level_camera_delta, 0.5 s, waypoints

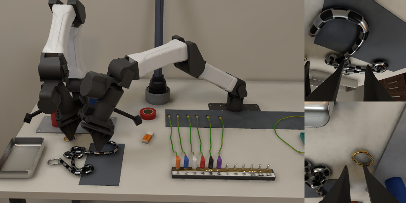R -268 687 1023, 37 93 9, -26 1 97, 25. L -160 665 938, -49 86 -17, 31 -2 -95, 36. Camera 710, 0 48 88, 100 -1 0

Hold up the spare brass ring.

R501502500500500500500 L500507500500500500500
